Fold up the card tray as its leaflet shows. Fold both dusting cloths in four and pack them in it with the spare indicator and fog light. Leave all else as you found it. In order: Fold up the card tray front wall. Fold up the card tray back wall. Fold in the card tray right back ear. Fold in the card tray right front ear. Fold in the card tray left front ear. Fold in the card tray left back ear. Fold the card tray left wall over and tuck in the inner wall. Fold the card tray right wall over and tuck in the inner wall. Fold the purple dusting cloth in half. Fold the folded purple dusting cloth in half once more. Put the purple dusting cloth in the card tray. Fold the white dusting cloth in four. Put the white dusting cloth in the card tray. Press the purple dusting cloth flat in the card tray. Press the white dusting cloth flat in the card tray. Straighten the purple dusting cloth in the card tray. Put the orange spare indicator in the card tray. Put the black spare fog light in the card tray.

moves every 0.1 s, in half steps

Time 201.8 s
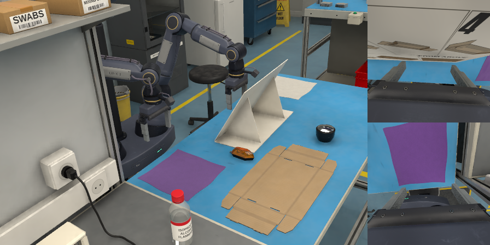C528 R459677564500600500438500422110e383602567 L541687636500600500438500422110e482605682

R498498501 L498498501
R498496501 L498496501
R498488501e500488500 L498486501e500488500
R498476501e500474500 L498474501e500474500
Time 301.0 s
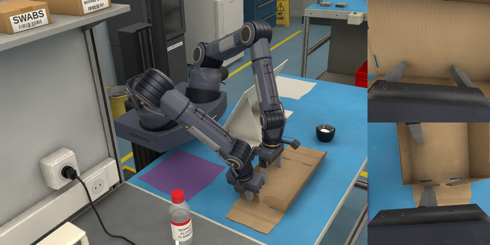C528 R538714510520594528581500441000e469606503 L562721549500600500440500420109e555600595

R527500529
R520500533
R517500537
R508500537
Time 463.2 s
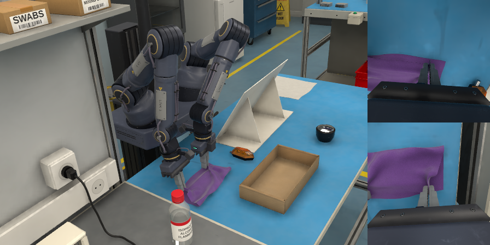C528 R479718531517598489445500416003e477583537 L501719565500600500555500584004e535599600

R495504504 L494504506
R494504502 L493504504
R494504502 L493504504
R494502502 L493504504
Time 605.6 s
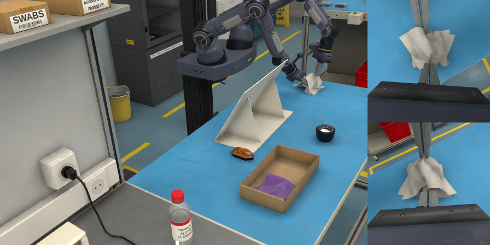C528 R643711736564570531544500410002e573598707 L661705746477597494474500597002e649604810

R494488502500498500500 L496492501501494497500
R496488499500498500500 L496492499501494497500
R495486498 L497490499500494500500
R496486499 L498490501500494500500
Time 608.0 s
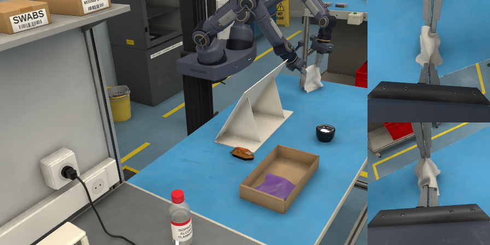C528 R641696735559574532547500412002e563588705 L660692745481598491456500590002e645594813

R496488501 L497488499
R496488501 L498488501500498500500
R498486501501498502500 L498486501
R498486501 L496486501500498500500
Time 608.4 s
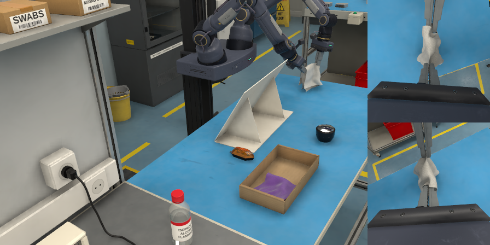C528 R641694735559574531547500412002e563585708 L660690745481598491455500589002e644593813

R499486503 L496486501500498500500
R496488501498500501500 L498486501
R496488499 L497486499500498500500
R496488501 L498488501
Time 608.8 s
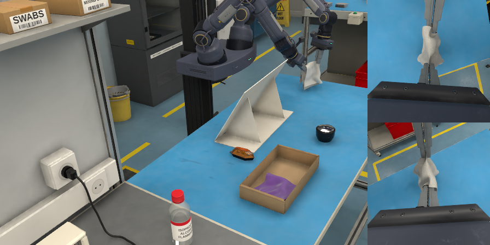C528 R641691735558575531548500412002e563582711 L660688745481598491453499588002e643592814

R498488501 L498486501500498500500
R498488501 L498486501500498500500
R498488501499498503500 L498488501499498498500
R498490501 L498490501
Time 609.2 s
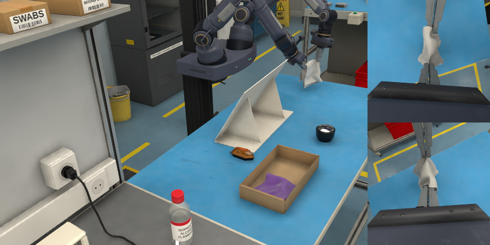C528 R641689735557576531548500412002e562580714 L660685745482598490452500588002e643591814

R498494501 L498494501500498500500
hold
hold
hold
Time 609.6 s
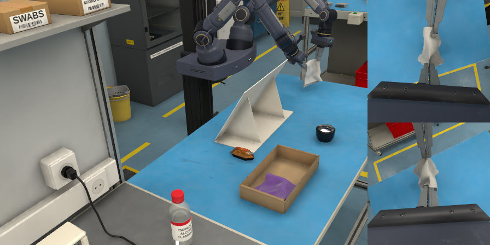C528 R641688735557576531548500412002e563579716 L660685745482598490452500587002e642590814

hold
hold
hold
hold
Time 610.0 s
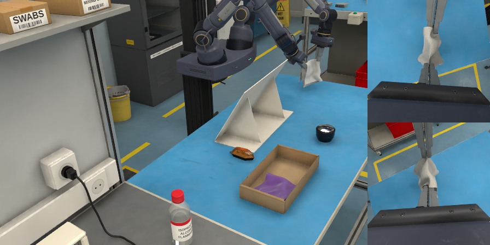C528 R641688735557576531548500412002e563579716 L660685745482598490452500587002e642590814

hold
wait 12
R498496501 L498494501
R498490501 L498490501
R499482498 L498482501
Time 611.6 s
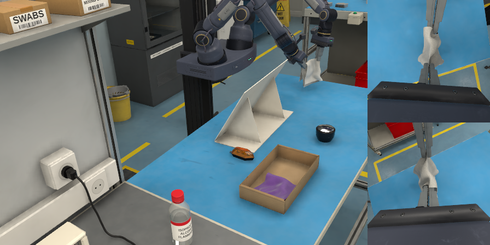C528 R641688735557576531548500412002e562579716 L660684745482598490452500587002e642590814

R499476498 L498476501
R499468498498498501500 L497466499500498500500
R498462501 L497460499
R497458499499496503500 L497456499502496499500
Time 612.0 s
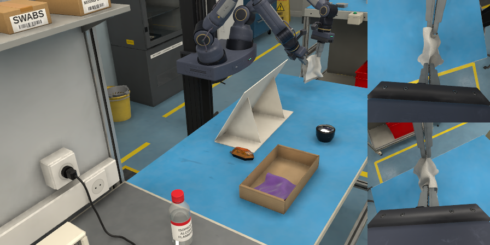C528 R641682735556576531549500413002e560574722 L660678745482598490451500587002e640587816

R495454498499494503500 L496454499502494499500
R490454497501492502500 L489454498500492500500
R485454494500492500500 L482454498500492500500
R480458492500492500500 L476456498500492500500
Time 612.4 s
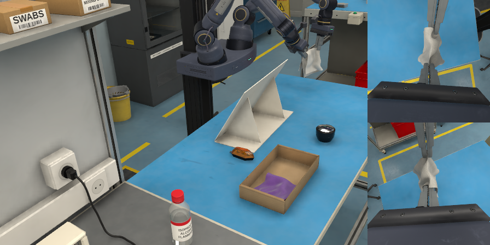C528 R640672734554577534553500415002e556569727 L658668744482598490446499584002e637583817

R476456491498490501500 L472456497500492500500
R473456488498490501500 L469456496500490500500
R473458488501490502500 L467458496500490500500
R475456489501492502500 L469456496500490500500
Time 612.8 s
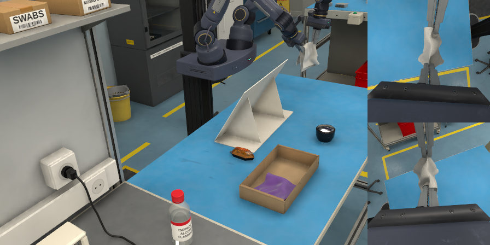C528 R635665732551578536558500419002e550565729 L653660744483598489442499581002e632577819

R475456489500492500500 L471456495500492500500
R478456493500490500500 L473456496500492500500
R480456492500490500500 L475454496500492500500
R483454493498492501500 L478454497500492500500
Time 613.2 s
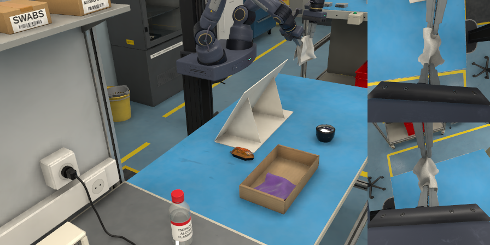C528 R630654729548578540564500423002e543562730 L647650743484598487436500577002e628573821

R483454493498492501500 L478456497500492500500
R484454495501492502500 L478454499500492500500
R484454495501492502500e477494495 L480454498500492500500
R485454494500492500500 L482452496500492500500
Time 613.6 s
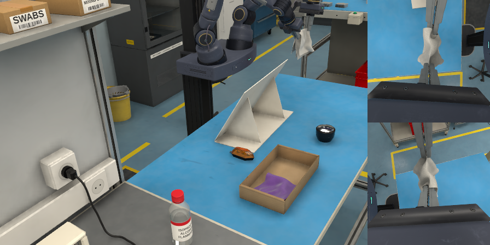C528 R627645728545579542568500427002e538559730 L643641742485598486432500573002e624570822

R485454493500492500500 L480452498500492500500
R485454494498492501500 L480454498500492500500
R484452495498492501500 L478454499500492500500
R484454495500492500500 L478454497500492500500
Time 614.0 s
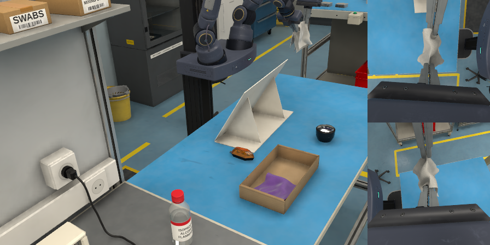C528 R624635726543579544572500431002e533558730 L639631741486598486428499569002e620567823

R483454493500490500500 L478454497500492500500
R485456493500490500500 L478456497500490500500
R483458493499490503500 L478458497500490500500
R483460493499490503500 L478460497500490500500
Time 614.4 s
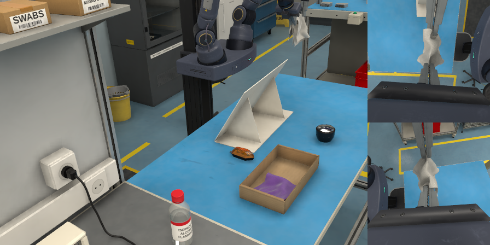C528 R622627725540579547576500435002e530557730 L635623740487598485424500565002e617565824

R484462495498490501500 L476462498500490500500
R486468496500492500500 L480468498500492500500
R489476498500494500500 L485476499500494500500
R492484496500494500500 L489484499500496500500
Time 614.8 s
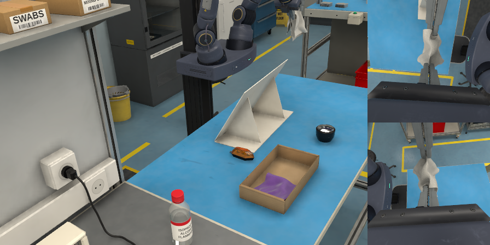C528 R619620723536580548580500440002e529557729 L631616740488598484420500560002e615563824

R496490499 L492490501
L496494501500498500500
R496498501
hold
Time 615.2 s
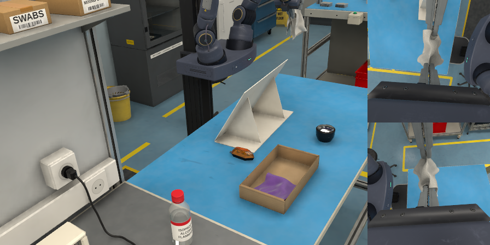C528 R618618723535580549581500442002e529557729 L630614740488598484419500558002e614563824

hold
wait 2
R499498503
R499498504 L497500503
hold
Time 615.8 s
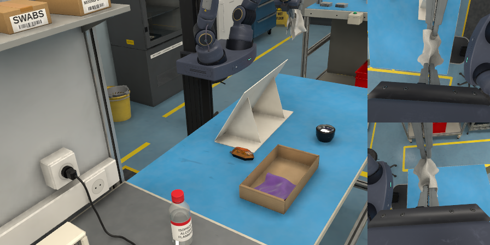C528 R618618723535580549581500441002e529557729 L630614740488598484419500558002e614563824

hold
hold
hold
B501497500
B503492500
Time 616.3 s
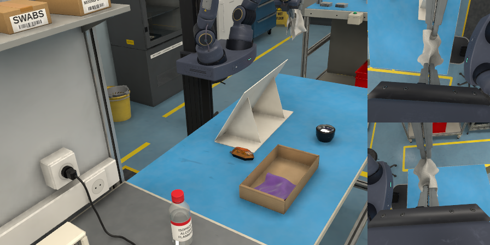C528 R618618723535580549581500441002e528557729 L630614739488598484419500558002e614563824

L497498499 B505485500
R496500495500500500500 B506479500
B508472500
B510466500
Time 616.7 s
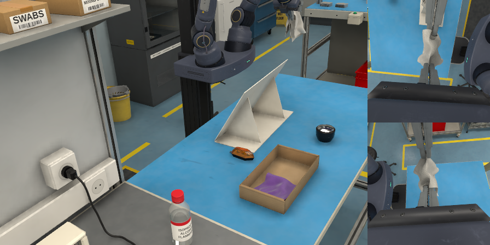C528 R614618713535580549581500441002e525557721 L627614730488598484419500558002e611563815

R496498499 B512461500
B513456500
B515452500
B516447499
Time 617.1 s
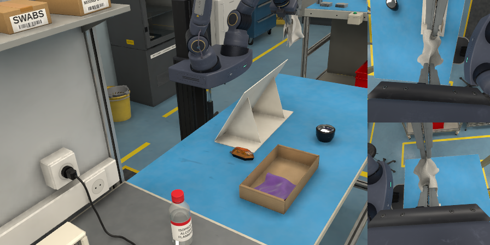C528 R607618695535580549581500441002e519557703 L619614711488598484419500558002e604563798

B518441499
B519439500
B520437500
B520433500
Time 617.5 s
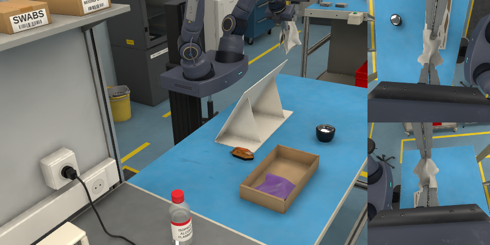C528 R597618668535580549581500441002e509557678 L609614685488598484419500558002e595563772

B520431500
B522428500
B522428499
B522428499
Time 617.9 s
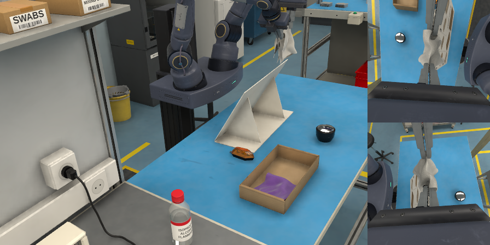C528 R586618639535580549581500441002e497557649 L598614655488598484419499558002e583563743

B521429499
B521429500
B521431500
B521432500
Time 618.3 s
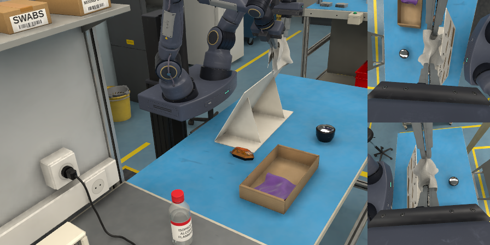C528 R574618610535580549581500441002e486557620 L586614626488598484419500558002e572563714

B521433500
B519437500
B518441499
B516446499
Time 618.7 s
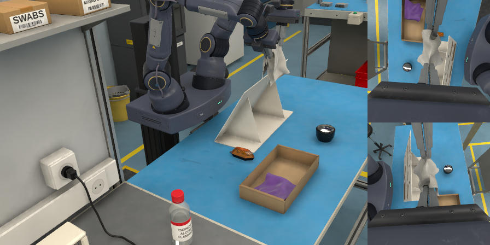C528 R564618584535580549581500441002e476557594 L576614600488598484419500559002e562563688

R500498506 B516449500
B514454500
B512459500
B511464500
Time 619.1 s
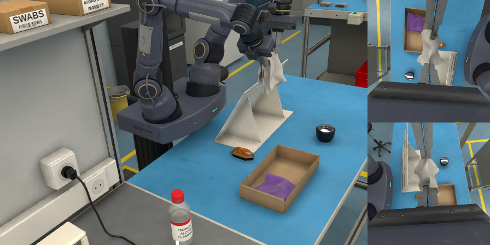C528 R557618565535580549581500441002e468557574 L569614582488598484419499559002e554563668

B509471500
B507476500
B505483500
B504489500
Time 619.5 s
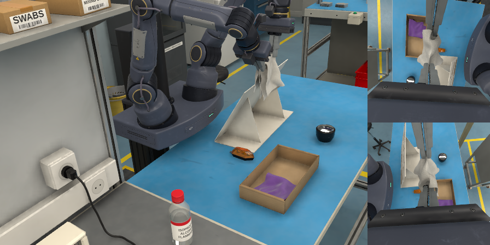C528 R553618556535580549581500441002e464557564 L565614573488598484419500559002e550563658

hold
hold
hold
hold
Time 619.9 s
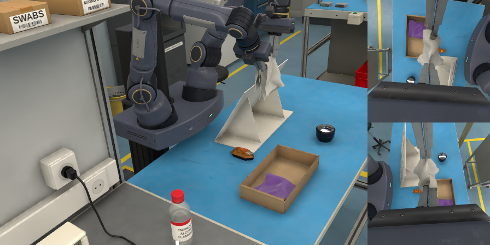C528 R553618556535580549581500441002e464557563 L566614573488598484419500559002e550563657

hold
hold
hold
hold
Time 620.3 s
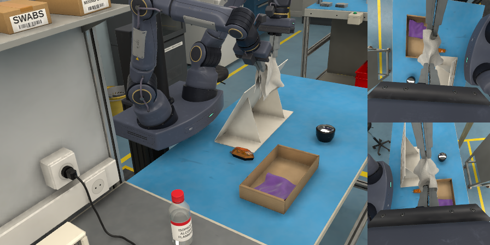C528 R553618556535580549581500441002e464557563 L566614573488598484419500559002e550563657

hold
hold
hold
hold
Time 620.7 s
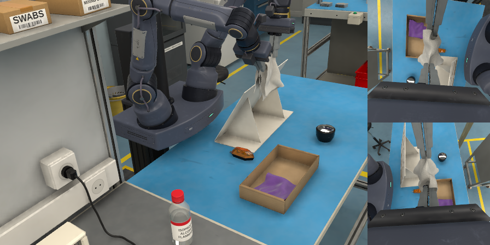C528 R553618556535580549581500441002e464557563 L566614573488598484419500559002e550563657

hold
hold
hold
hold
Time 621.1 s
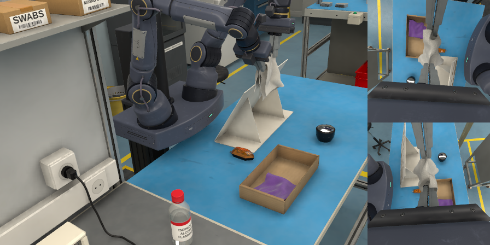C528 R553618556535580549581500441002e464557563 L566614573488598484419500559002e550563657

hold
hold
hold
hold
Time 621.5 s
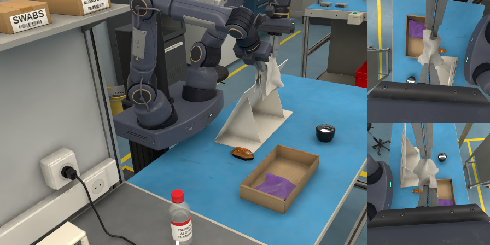C528 R553618556535580549581500441002e464557563 L566614573488598484419500559002e550563657

R499502503 L499502503
R499508503 L499508503
R497518503501500502500 L497518503501500502500
R497526503501500504500 L497526503503500503500
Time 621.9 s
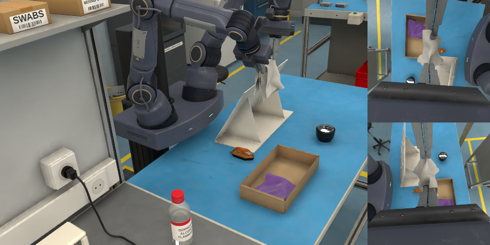C528 R553621557535580549581501441002e464557563 L565617573487598484419499559002e550563657

R499534503503500503500 L499536504503500503500
R498544505504500505500 L499544504504500505500
R498552505504500505500 L496552508504500505500
R498554505502500506500 L496554508504500505500
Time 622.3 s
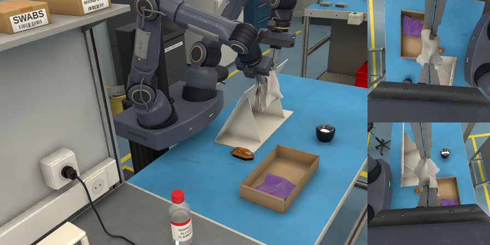C528 R553629557532580551581505441002e468558562 L565626574484598487419494559002e552565656

R496556506503500508500 L496556506504500505500
R494556506503500508500 L496556506504500507500
R494556506504500505500 L494556506504500507500
R494556506504500505500 L494556506504500505500
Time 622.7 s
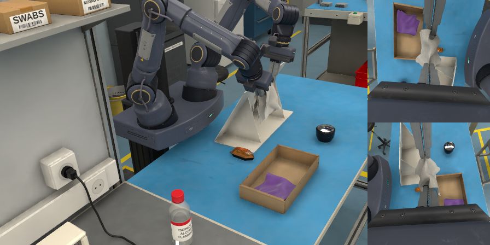C528 R553643558528580553580511441002e474560561 L565639575479597490420488558002e555567655

R494556506504500507500 L494556506504500505500
R494556506505500509500 L492556507505500509500
R491554505506500511500 L491554510508500510500
R488556508509500514500 L489556510510500511500
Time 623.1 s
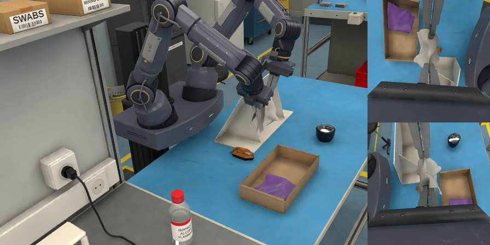C528 R551655559522580556579519442002e481564559 L563651576473596495421481558002e559570652

R485556511509500514500 L486556509511500513500
R484556510509500514500 L484554510509500514500
R484556510509500514500 L485554511509500514500
R486554509509500514500 L487554511509498514500
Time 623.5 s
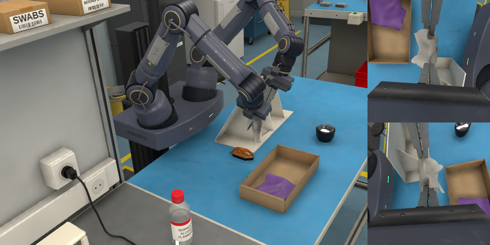C528 R549667561514577562576531444002e489569556 L561663578463593502423469556002e564575647

R488556508507498515500 L489556510511498513500
R490556508506498513500 L490554508508500512500
R494552506506500511500 L491550505507500508500
R495546504505500509500 L493548504504500507500
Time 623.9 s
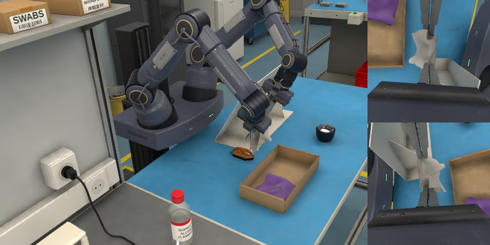C528 R547678563507575565574540446002e498577554 L559674579456590507426460554002e570582642

R494536502502500506500 L495538504504500505500
R494530502501500504500 L497530503504500505500
R496520501501500504500 L497518503
R498512501 L499512503
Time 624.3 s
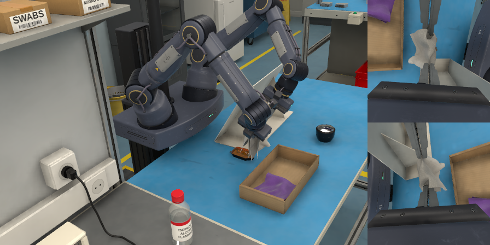C528 R547685563504574567572544447002e502581552 L559681580453588509427456553002e572586639

hold
R498500501
hold
hold
